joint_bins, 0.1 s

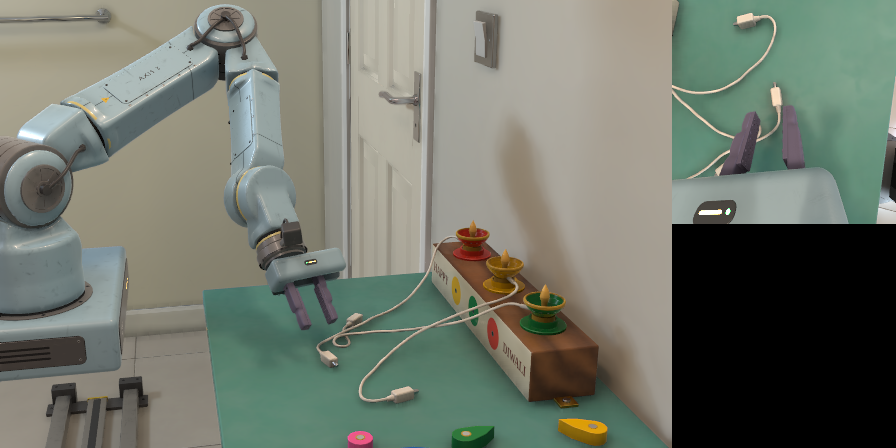R joints -40 65 -65 139 142 23 103, 433 -188 54, 23 -69 -69, -95 -32 0, 28. Torso joints 523. Camera 277 -1261 533, 17 94 -31, 98 -18 -1

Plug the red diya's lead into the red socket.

129 129 129 127 128 129 128 100 128
